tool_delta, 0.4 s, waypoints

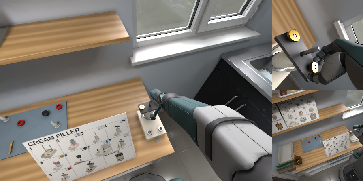R 120 610 358, 25 96 13, -43 -1 90, 32, tips 13 23 124, 22 70 125, 4 69 125. Base. Head 72 54. Camera 787, 0 81 58, 100 0 0

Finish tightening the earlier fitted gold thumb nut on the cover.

R501500500500497496501t501500500i500501500m500500500 B500500500 E499500
